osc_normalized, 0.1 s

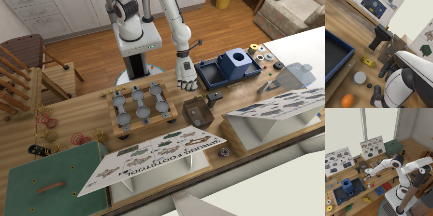R 554 216 48, -1 -2 -100, 100 -5 -1, 13, tips 24 42 155, 25 91 157, 9 62 105, -14 57 94, -30 55 85. Base. Camera 1023 -87 798, -44 13 -89, 33 94 -2

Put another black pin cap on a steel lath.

[-0.006, 0.007, -0.039, 0.003, 0.000, 0.023, 0.80, 0.000, 0.000, 0.000, 0.000, 0.000, 0.000, 0.000, 0.000, 0.000, 0.000, 0.000, 0.000, 0.000, 0.000, 0.000, 0.000, 0.000, 0.000]
